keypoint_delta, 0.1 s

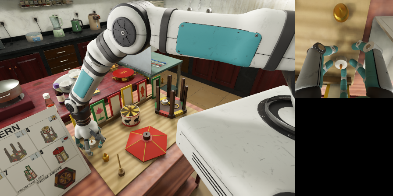R -287 611 512, 0 100 0, -99 0 13, 54, tips 0 -39 147, 44 -15 147, 14 20 147, -25 34 147, -39 -12 147. Base. Camera 642, -2 56 83, 100 3 0

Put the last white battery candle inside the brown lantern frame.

R500500500495500501506500499t500500500i508498501m498497501r504496500l504501501
